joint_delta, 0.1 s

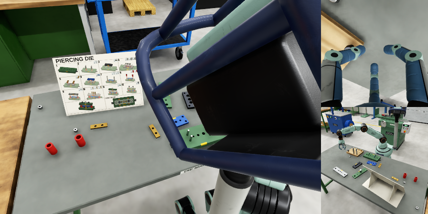R joints 45 39 55 9 77 32, 448 -437 102, 1 0 -100, 19 -98 0, 43, tips 0 -29 146, 25 15 146, -26 14 146. Torso joints 126. Base. Camera -94 377 759, 64 -25 -73, -33 -94 3

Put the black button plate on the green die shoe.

R499498502499499501499t500500500i500500500m501500500 B501502500
